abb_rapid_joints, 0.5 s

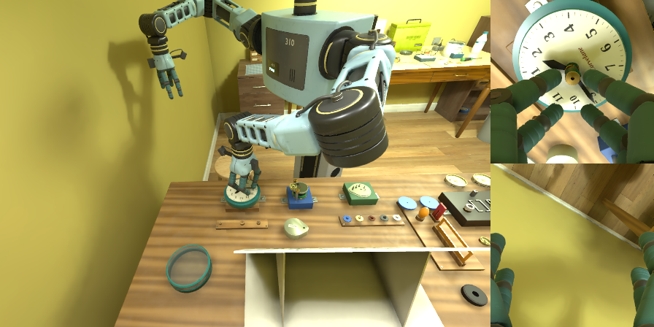R joints -20 111 22 116 108 -82 -58, 404 -349 1117, 0 0 -100, 0 100 0, 112, tips 19 -66 131, 19 66 131, -19 66 131, -19 -66 131. L joints 89 40 -116 124 -106 69 -68, 337 113 925, -1 0 -100, -91 -42 1, 17, tips 18 17 131, 19 -17 131, -19 -16 131, -19 16 131. Torso joints 792. Base. Camera 560 572 1444, -34 -69 -64, -87 49 -6
T_ROB_R: MoveAbsJ [-19.9,111.1,21.7,116.2,108.2,-81.7,-57.6], vmax, fine, tool0;
T_ROB_R: g_MoveTo 111.7;
T_ROB_R: Set_thumb [18.6,-65.8,131.2];
T_ROB_R: Set_index [18.6,65.7,131.2];
T_ROB_R: Set_middle [-18.6,65.7,131.2];
T_ROB_R: Set_ring [-18.6,-65.7,131.2];
T_ROB_L: MoveAbsJ [89.2,39.9,-116.1,124.1,-106.0,68.7,-67.9], vmax, fine, tool0;
T_ROB_L: g_MoveTo 17.4;
T_ROB_L: Set_thumb [18.4,16.7,130.7];
T_ROB_L: Set_index [18.6,-16.9,131.1];
T_ROB_L: Set_middle [-18.6,-16.2,131.2];
T_ROB_L: Set_ring [-18.6,16.2,130.9];
Set_torso [792.4];
Set_base [0.0,0.0,0.0];

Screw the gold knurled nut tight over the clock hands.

T_ROB_R: MoveAbsJ [-20.0,111.1,21.7,116.2,108.1,-81.6,-57.6], vmax, fine, tool0;
T_ROB_L: MoveAbsJ [81.0,38.2,-108.5,124.3,-109.9,74.6,9.7], vmax, fine, tool0;
T_ROB_L: g_MoveTo 17.5;
T_ROB_L: Set_thumb [18.4,16.5,130.7];
T_ROB_L: Set_index [18.6,-17.6,131.0];
T_ROB_L: Set_middle [-18.6,-17.1,131.1];
T_ROB_L: Set_ring [-18.6,16.5,130.9];
Set_base [-0.2,0.0,0.0];
